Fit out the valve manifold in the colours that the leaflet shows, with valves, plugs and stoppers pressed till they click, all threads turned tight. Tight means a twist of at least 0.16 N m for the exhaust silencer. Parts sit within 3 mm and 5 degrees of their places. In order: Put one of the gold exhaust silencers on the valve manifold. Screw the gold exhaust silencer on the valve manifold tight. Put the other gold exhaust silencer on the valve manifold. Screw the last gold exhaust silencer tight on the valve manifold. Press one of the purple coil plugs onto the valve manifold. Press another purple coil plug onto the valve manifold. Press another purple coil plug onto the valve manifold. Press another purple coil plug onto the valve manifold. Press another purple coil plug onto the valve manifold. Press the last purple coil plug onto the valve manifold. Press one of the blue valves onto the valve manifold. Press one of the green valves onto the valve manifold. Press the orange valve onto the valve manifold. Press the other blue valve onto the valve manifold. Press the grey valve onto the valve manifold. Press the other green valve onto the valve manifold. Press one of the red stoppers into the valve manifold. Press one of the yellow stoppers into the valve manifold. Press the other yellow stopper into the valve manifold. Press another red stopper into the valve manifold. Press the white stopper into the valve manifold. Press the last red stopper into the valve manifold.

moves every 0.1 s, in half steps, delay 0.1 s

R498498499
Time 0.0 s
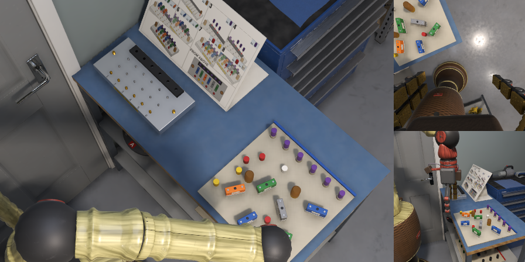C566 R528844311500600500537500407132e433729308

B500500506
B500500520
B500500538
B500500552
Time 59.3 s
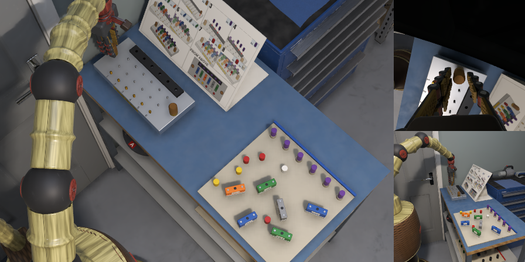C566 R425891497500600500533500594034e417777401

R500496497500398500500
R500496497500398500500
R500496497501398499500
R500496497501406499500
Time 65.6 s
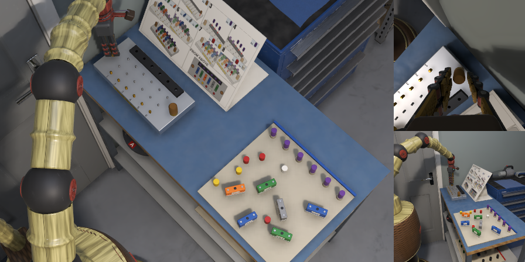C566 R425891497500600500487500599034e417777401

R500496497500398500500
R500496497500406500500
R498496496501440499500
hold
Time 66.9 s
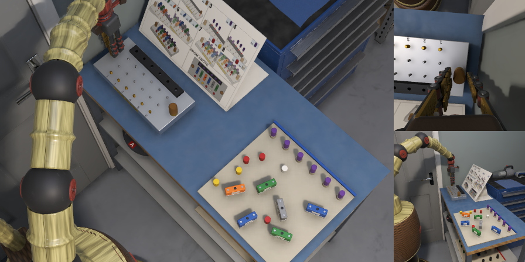C566 R425891497501600500424501565029e417777401

hold
hold
hold
hold
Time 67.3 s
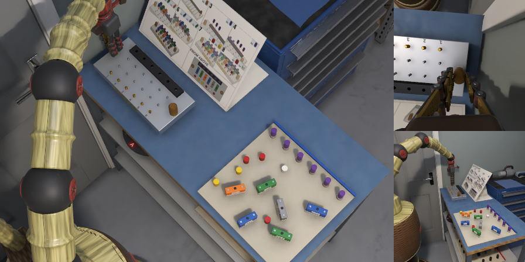C566 R425891497501600500424501565026e417777401

hold
hold
R500496497501542501500
R500496497501584501500
R500496497501602501500
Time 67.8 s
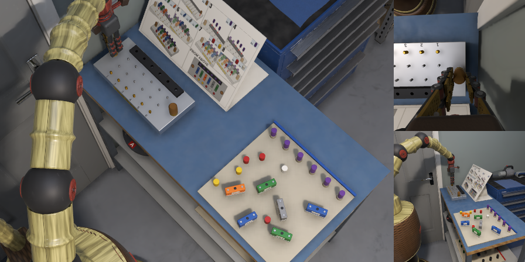C566 R425891497500600500438500579025e417777401

R500496497501602501500
R500496497501602501500
R500496497501602501500
R500496497501602501500
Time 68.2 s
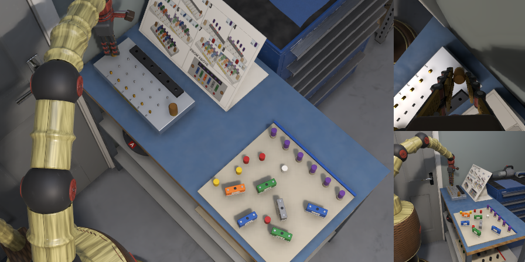C566 R425892497500600499518501598025e417777401

R500496497501600501500
R500496497501600499500
R500496497501602499500
R500496497500602500500
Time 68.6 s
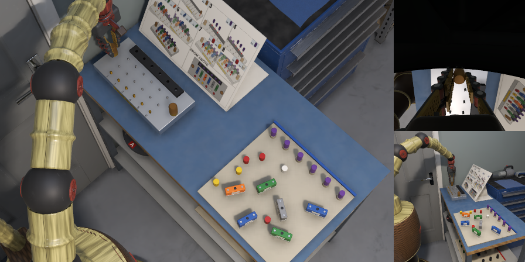C566 R425892497500600499580500560025e417777401

R500496497503602500500
R500496497503602500500
R500496500500602500500
R500496500500602500500
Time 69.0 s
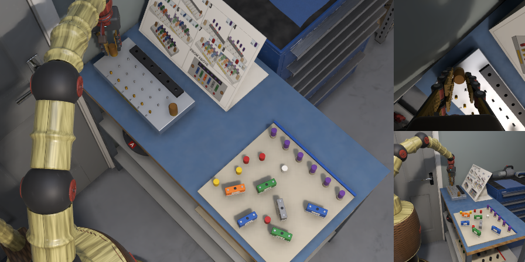C566 R425892497500600499599500489025e417778401

R501496499501602499500
R501496499501602499500
R501496499501594499510
R501496499501560499509
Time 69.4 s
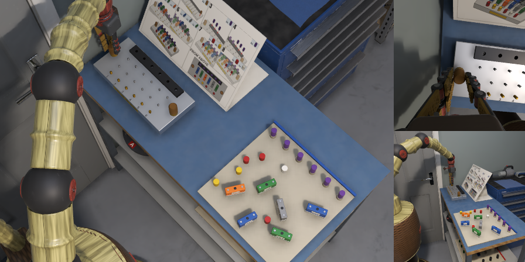C566 R425892497500600499573500431025e418778401

hold
hold
hold
hold
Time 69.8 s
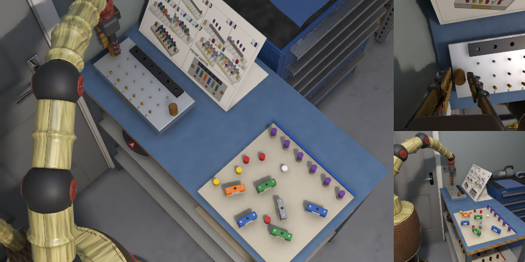C566 R426892497500600500559500419035e418778401

hold
hold
hold
R500496497500460500500
R500496497500418500500
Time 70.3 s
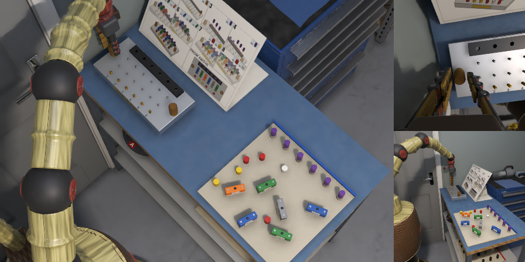C566 R425892497500600500560499420035e417777401

R498496496500400500500
R498496496500398500500
R500496497500398500500
R500496497500398500500
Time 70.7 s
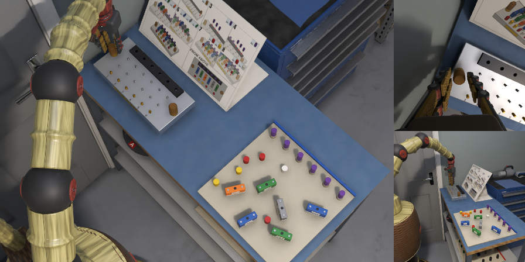C566 R425892497500600500598500483035e417777401

R500496497500398500500
R498496496500398500500
R498496496500398500500
R500496497500398500500
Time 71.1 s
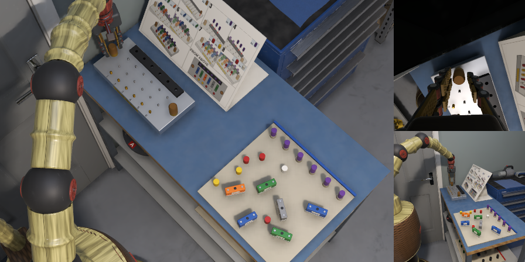C566 R425892497500600499584500555035e417778401

R500494497501400499500
R500496497501400499500
R498496496500398500500
R498496496500398500500
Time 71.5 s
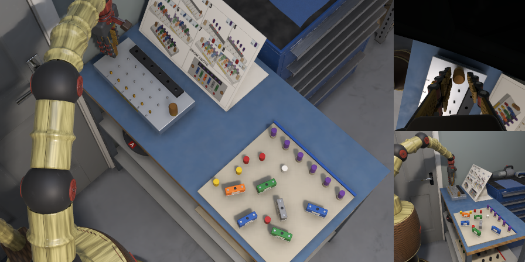C566 R425892497500600500525500597035e417777401

R500496497500398500500
R500496497500398500500
R500496497500398500500
R500494497500406500500
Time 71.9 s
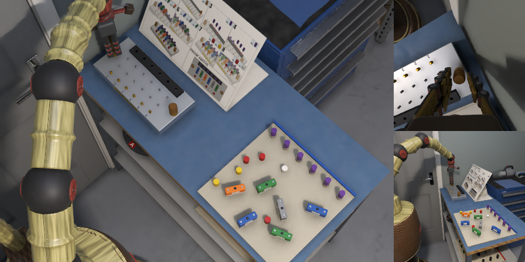C566 R425892497500600500460500592035e417778401

R498496496500440500500
R498496496e500504511
Re500508511
R500494497500500500466
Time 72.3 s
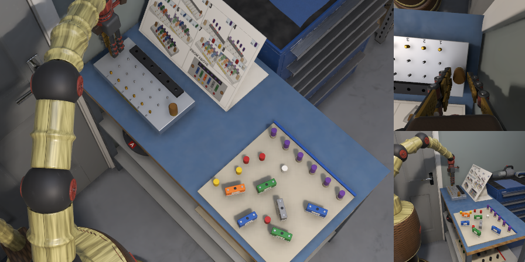C566 R425892497500600500424500565035e417777401

R501496496500500500500
hold
hold
hold
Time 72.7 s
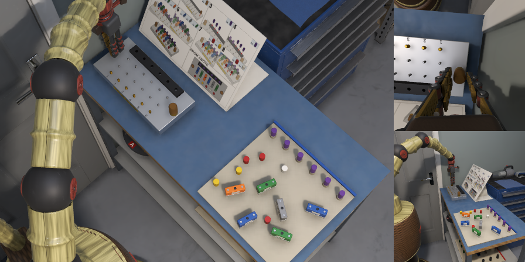C566 R425892497500600500424500565027e417777401

hold
hold
hold
hold
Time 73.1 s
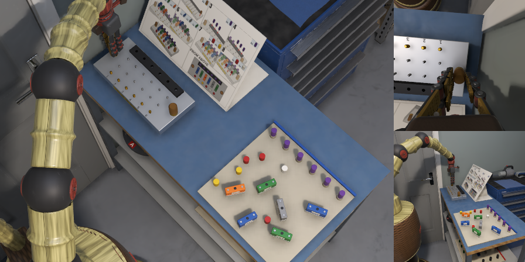C566 R425892497500600500424500565025e418777401

hold
R498496496500542500500
R498496496500584500500
R498496496500600500500
R498496496500602500500
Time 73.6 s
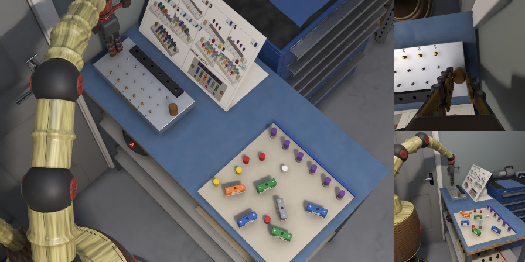C566 R425892497500600500446500584025e417777401

R498496496500602500500
R500496497500602500500
R500496497500602500500
R499496499501602499500
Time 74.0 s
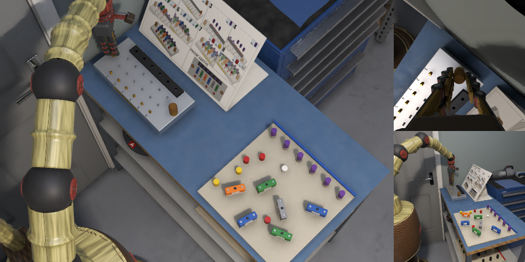C566 R426892497500600499518501598025e418777401

R499496499501602499500
R499496499501602501500
R499496499501602501500
R499496499503600500500
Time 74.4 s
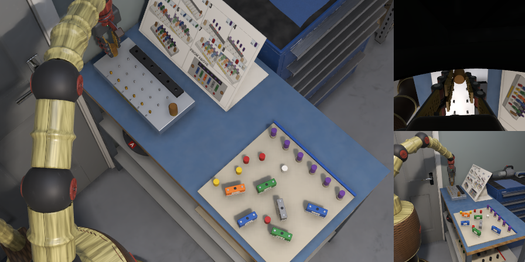C566 R425892497500600499580500560025e417777401

R500496500503600500500
R500496500501602501500
R500496500501602501500
R500496500501602499500
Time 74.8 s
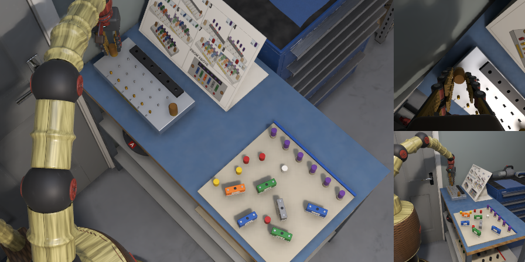C566 R425892497500600499598500480025e417777401

R500496500501602499500
R501496499503596500510
R501496499503560500509
R501496499501522499500
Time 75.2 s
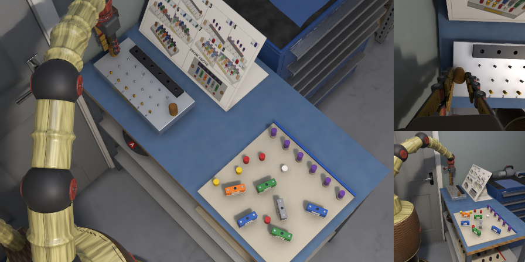C566 R425892497500600500562500422025e417777401

hold
hold
hold
hold
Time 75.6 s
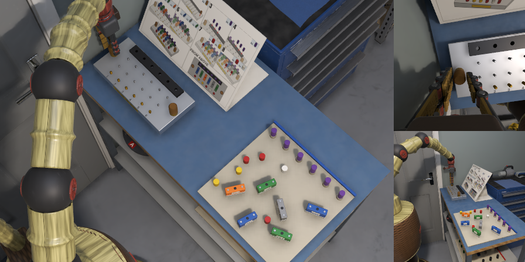C566 R425892497500600500559499419035e417777401

hold
hold
hold
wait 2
R498494496500458500500
